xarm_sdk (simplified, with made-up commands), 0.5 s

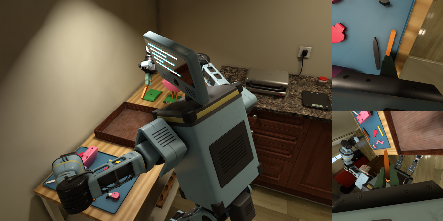R 515 -60 369, -44 53 -72, 16 -74 -65, 11. L 356 516 52, 1 -1 -100, -43 90 -1, 0. Base. Camera -485 662 1010, 63 -54 -56, -67 -74 -3
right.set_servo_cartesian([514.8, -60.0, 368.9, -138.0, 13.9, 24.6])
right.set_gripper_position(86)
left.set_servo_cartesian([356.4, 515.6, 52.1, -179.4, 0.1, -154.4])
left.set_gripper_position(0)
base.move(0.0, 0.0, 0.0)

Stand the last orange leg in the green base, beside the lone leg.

right.set_servo_cartesian([515.1, -59.7, 368.6, -138.0, 14.0, 24.6])
right.set_gripper_position(0)
left.set_servo_cartesian([356.7, 515.8, 51.7, -179.4, 0.1, -154.4])
left.set_gripper_position(178)
base.move(-0.1, -0.1, 0.0)
